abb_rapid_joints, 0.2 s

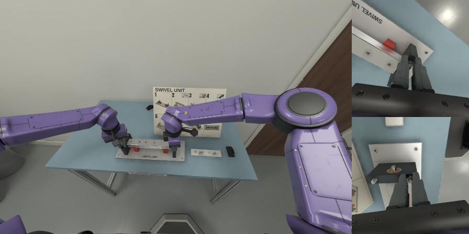R joints 117 12 61 99 93 77 138, 437 13 961, 0 0 -100, -100 -10 0, 12. L joints 136 57 36 116 83 81 -137, 450 278 960, 0 0 -100, -36 93 0, 12. Torso joints 764. Base. Camera 131 1 1482, 71 1 -71, 1 -100 0
T_ROB_R: MoveAbsJ [116.9,11.5,61.1,99.2,93.4,77.2,137.9], vmax, fine, tool0;
T_ROB_R: g_MoveTo 11.9;
T_ROB_L: MoveAbsJ [135.5,57.1,35.5,116.3,82.7,80.6,-137.0], vmax, fine, tool0;
T_ROB_L: g_MoveTo 12.0;
Set_torso [763.8];
Set_base [0.0,0.0,0.0];

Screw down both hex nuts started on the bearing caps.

T_ROB_R: MoveAbsJ [117.1,11.5,61.0,99.3,93.6,76.9,163.9], vmax, fine, tool0;
T_ROB_R: g_MoveTo 0.0;
T_ROB_L: MoveAbsJ [135.9,56.5,34.9,116.0,83.6,80.0,-162.5], vmax, fine, tool0;
T_ROB_L: g_MoveTo 0.0;
